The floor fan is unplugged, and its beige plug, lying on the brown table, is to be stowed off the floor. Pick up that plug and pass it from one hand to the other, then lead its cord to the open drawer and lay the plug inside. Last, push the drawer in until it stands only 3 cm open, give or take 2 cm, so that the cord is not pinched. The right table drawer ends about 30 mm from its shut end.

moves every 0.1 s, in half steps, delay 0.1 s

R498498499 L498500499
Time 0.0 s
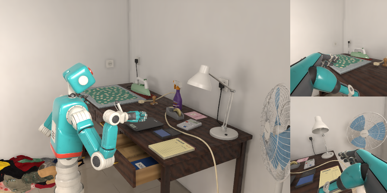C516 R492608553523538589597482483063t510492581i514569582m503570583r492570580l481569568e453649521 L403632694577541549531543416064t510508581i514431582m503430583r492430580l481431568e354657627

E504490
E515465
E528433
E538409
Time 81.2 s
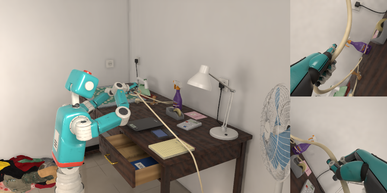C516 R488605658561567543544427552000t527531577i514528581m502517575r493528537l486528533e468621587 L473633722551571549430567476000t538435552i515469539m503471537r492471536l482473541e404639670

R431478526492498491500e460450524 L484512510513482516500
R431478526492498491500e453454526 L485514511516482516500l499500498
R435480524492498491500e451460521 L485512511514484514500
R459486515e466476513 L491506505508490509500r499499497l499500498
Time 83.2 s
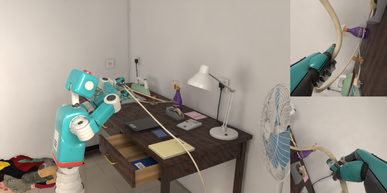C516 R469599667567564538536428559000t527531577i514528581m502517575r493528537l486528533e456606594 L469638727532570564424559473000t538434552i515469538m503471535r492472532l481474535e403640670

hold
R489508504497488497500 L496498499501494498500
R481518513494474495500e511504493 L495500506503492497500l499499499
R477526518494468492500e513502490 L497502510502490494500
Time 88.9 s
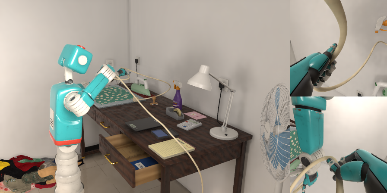C516 R440580680536540584419469550000t529531577i514526580m502517575r493528537l486528533e449567589 L466596734536543583436576489000t540435552i515469538m503471535r492472532l481472533e404606666

hold
Ll500499499
R495498493
hold
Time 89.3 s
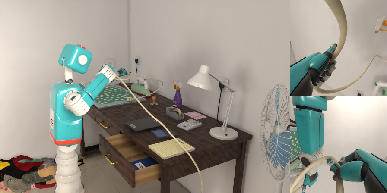C516 R440581680536541584419469550000t529531577i514526580m502517575r493528537l486528533e449567589 L466597734536543582436576489000t540435552i515469538m503471535r492472532l481472533e405605666

hold
Ll499499499
hold
hold
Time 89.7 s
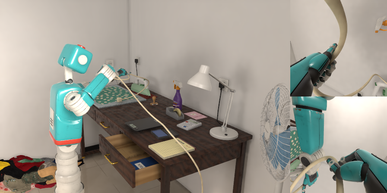C516 R441580680536540584419469550000t529531577i514526580m502517575r493528537l486528533e449567589 L466597734536543583436576489000t540435552i515469538m503471535r492472532l481472533e405605666

Ll500499499
hold
hold
Ll499499499
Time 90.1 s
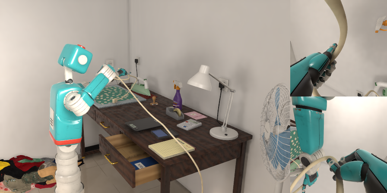C516 R440580680536540584419469550000t529531577i514526580m502517575r493528537l486528533e449567589 L466596734536543583436576489000t540435552i515469538m503471535r492472532l481472532e405605666

hold
hold
Ll500499499
hold
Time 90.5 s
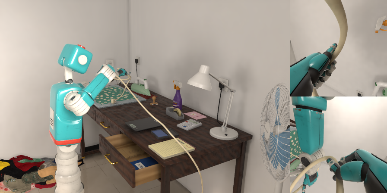C516 R441580680536540584419469550000t529531577i514526580m502517575r493528537l486528533e449567589 L466596734536543583436576488000t540435552i515469538m503471535r492472532l481472532e405605666

hold
hold
Ll499499499
hold
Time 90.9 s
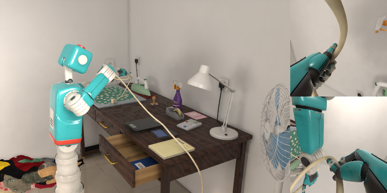C516 R441580680536540584419469550000t529531577i514526580m502517575r493528537l486528533e449567589 L466596734536543583436576488000t540435552i515469538m503471535r492472531l481472531e405605666

hold
R498488483 L498484483
R502474470 L502470470l500499499
R505462457 L507458457
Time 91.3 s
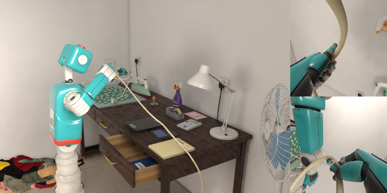C516 R441579679536540584419469550000t529531577i514526580m502517575r493528537l486528533e449566588 L467595733536543583436576488000t540435552i515469538m503471535r492472531l481472531e404606666

R508458447 L511454446
R514464436 L516462438
R521476431 L519474433
R525488430 L524484431
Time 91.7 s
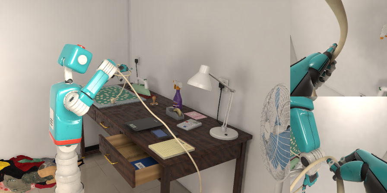C516 R444571668536540584419469550000t529531577i514526580m502517575r493528537l486528533e452558579 L470587722536543583436576489000t540435552i515469538m503471535r492472531l481472531e405609665

R526494428 L525490430
R526496428 L525494430
R523498428 L525496430
R525498430 L525496430
